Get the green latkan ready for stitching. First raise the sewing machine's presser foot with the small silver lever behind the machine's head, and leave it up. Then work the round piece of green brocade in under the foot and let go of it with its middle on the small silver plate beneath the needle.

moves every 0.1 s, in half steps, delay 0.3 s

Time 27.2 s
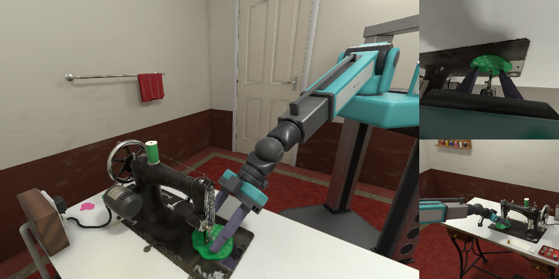C521 R494600335438568461554500416061e556544375

R494504495
R496502498502496498500
R498504500
R498504500500500500500
hold
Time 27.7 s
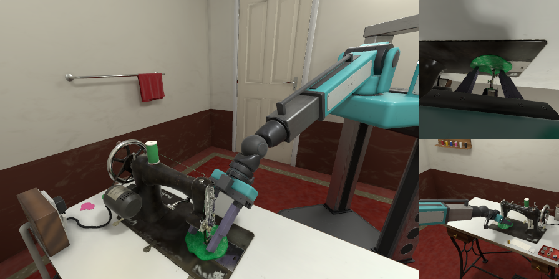C521 R491600334445568451566500425061e549544381

R500502500
R502498502
R504490504
R511480511
R522472518
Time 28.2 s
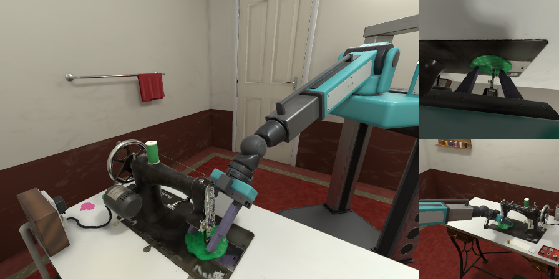C521 R491600334445568451567500425061e549544381

R537462532
R548452541500500500539
R550448545
R546452541
R535464530
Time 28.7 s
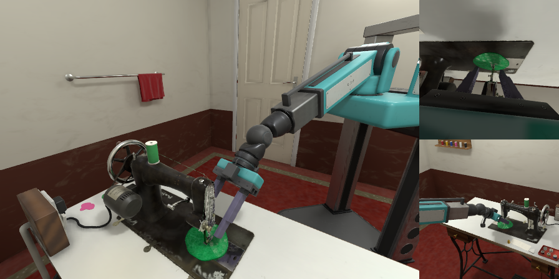C521 R497593340445568451567500425061e554539385

R522476518
R511488511
hold
hold
hold
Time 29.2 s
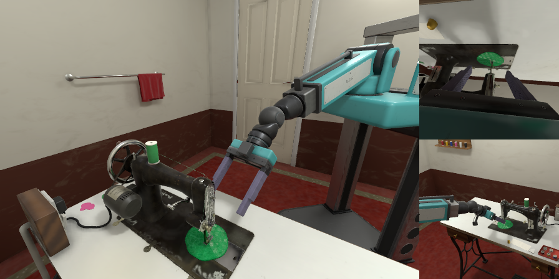C521 R506583348445568451567500425100e565529394

hold
hold
hold
hold
hold
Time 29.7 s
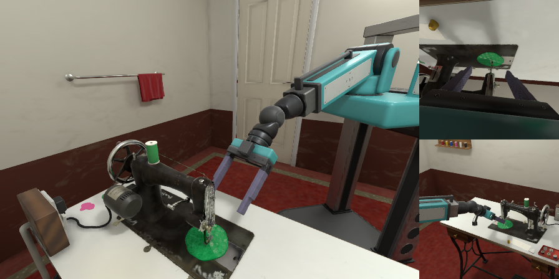C521 R507583348445568451567500425100e565528395

hold
hold
hold
hold
hold
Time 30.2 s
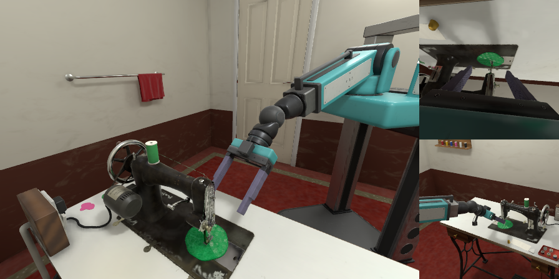C521 R507583348445568451567500425100e565528395

done
